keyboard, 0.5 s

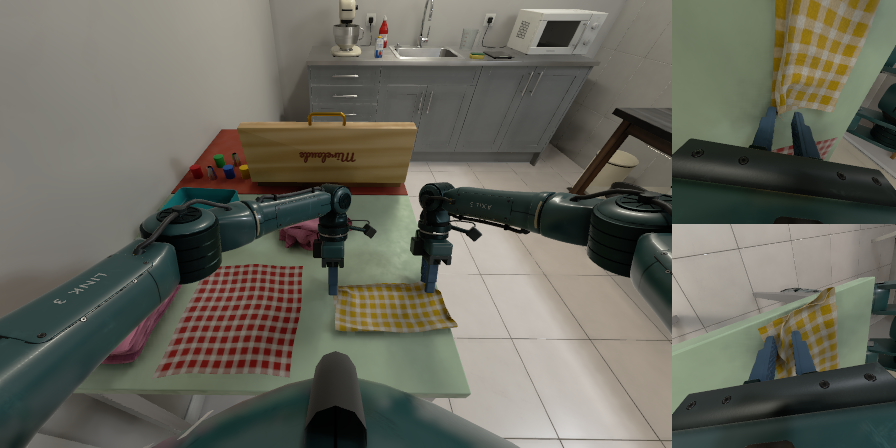R 217 526 354, -1 88 -47, -1 -47 -88, 22. L -6 526 347, -1 89 -47, -1 -47 -89, 22. Base. Head 0 43. Camera 1348, 0 68 73, 100 0 0

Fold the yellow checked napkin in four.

R> a1 r14 w16 i12 q3 z7 L> a2 r14 w17 i12 q3 j1 z7
